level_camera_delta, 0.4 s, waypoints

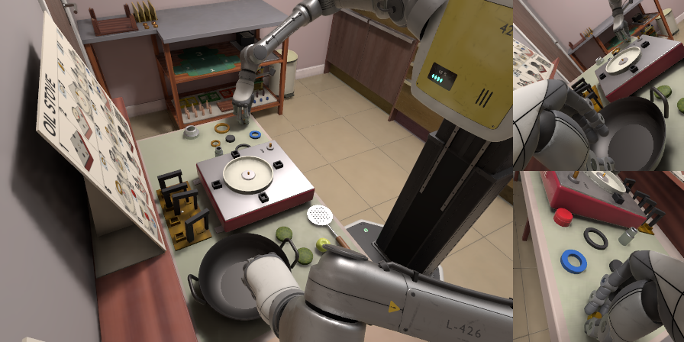R -34 683 1000, 0 100 1, -33 1 -94, 5, tips 17 40 134, 26 59 135, 6 63 135, -11 44 66. L 27 541 247, -9 98 18, 42 20 -88, 26, tips 15 -30 134, 25 -71 135, 7 -72 135, -11 -43 71. Base. Camera 699, 1 69 72, 100 -1 0

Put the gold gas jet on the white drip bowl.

R501489493500500500495t502521492i497491497m500488495r500501495 L500500499500499500501t500500500i500500500m500500500r500500500 B500500500
